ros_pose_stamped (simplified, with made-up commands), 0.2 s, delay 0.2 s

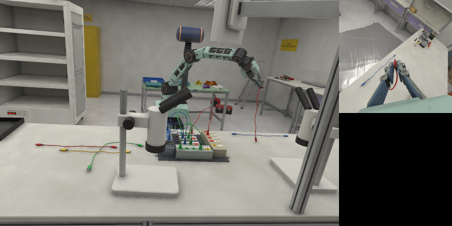R 419 555 393, -27 73 -63, 54 66 53, 12. Base. Camera 1759 -162 606, -95 10 -31, 8 99 8
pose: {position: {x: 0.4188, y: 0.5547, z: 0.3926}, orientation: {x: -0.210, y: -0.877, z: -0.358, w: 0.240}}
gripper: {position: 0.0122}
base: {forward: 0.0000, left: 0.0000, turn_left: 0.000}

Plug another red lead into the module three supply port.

pose: {position: {x: 0.4244, y: 0.5133, z: 0.3651}, orientation: {x: -0.095, y: -0.929, z: -0.300, w: 0.194}}
gripper: {position: 0.0004}
base: {forward: 0.0000, left: -0.0001, turn_left: 0.000}
